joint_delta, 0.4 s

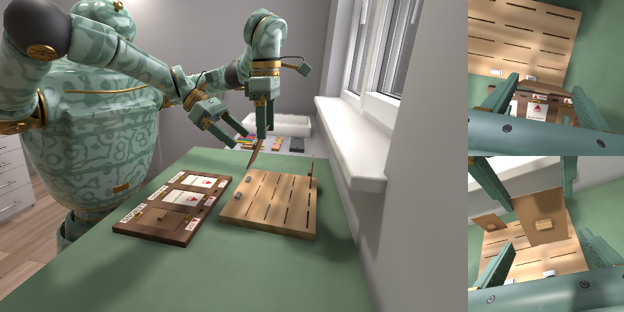R joints 141 5 -108 109 81 -80 125, 580 79 202, 79 22 -58, 27 -96 0, 92. L joints 122 13 -77 62 143 -138 118, 646 97 228, 7 1 -100, 27 -96 1, 75. Torso joints 144. Base. Camera 926 -443 377, -53 78 -34, 82 57 2

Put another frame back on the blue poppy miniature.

R469488498431479526445494 L500500500500500500500496 B500500500
